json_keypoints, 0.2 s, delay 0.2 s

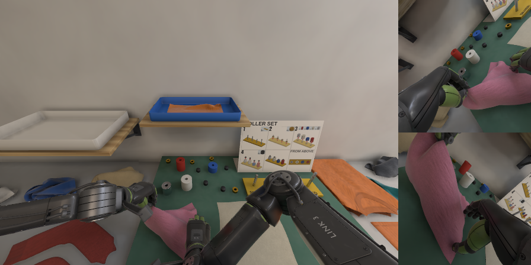R 335 22 23, 19 0 -98, 98 0 19, 75, tips 14 1 124, 21 92 125, 4 92 126, -12 92 121, -28 92 108. L 389 177 131, 2 0 -100, -96 29 -2, 0, tips 15 -53 119, 22 -58 126, 4 -56 125, -12 -50 122, -28 -52 109. Base. Head 0 32. Camera 111 1 612, 85 0 -52, 0 -100 0
{"right": {"points": [312.3, 21.4, 141.2, 288.4, 21.9, 14.3, 382.1, 21.5, 32.6], "thumb": [14.3, 1.1, 124.0], "index": [20.6, 91.6, 125.1], "middle": [3.8, 91.6, 125.5], "ring": [-12.2, 92.4, 121.4], "little": [-27.6, 92.0, 108.2]}, "left": {"points": [386.2, 177.6, 251.2, 379.4, 179.9, 131.0, 398.6, 174.1, 131.5], "thumb": [15.1, -53.1, 118.8], "index": [22.2, -58.3, 126.0], "middle": [4.3, -56.1, 125.4], "ring": [-12.3, -49.8, 121.7], "little": [-27.8, -51.8, 109.3]}, "base": [0.0, 0.0, 0.000], "head": [0.003, 0.550]}

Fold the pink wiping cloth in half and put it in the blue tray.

{"right": {"points": [311.8, 20.7, 139.0, 288.9, 20.6, 12.0, 381.7, 20.8, 30.6], "thumb": [13.3, 2.1, 124.0], "index": [20.6, 91.6, 125.0], "middle": [3.8, 92.3, 125.6], "ring": [-12.2, 92.6, 121.3], "little": [-28.0, 93.9, 107.3]}, "left": {"points": [382.5, 188.7, 237.2, 376.6, 191.1, 117.0, 395.5, 184.8, 117.6], "thumb": [21.0, -79.0, 100.7], "index": [19.4, -33.1, 114.1], "middle": [5.1, -42.7, 118.7], "ring": [-12.3, -50.4, 121.7], "little": [-27.7, -52.5, 109.3]}, "head": [0.006, 0.551]}
